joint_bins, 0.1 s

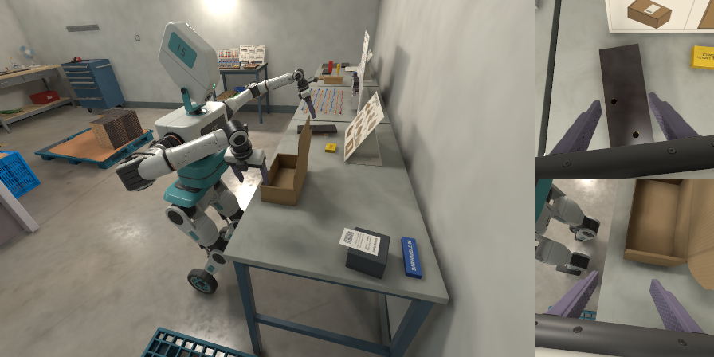R joints 121 58 -102 101 -53 87 -51, 426 -207 170, -4 38 -92, 100 10 0, 89. L joints 134 83 -117 76 -92 85 7, 471 633 136, 36 10 -93, 27 -96 0, 82. Torso joints 279. Base. Camera 783 -888 699, -33 76 -57, 93 36 -6

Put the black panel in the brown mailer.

128 129 128 128 128 128 128 178 120 128 126 128 129 118 129 243 128 128 128 128
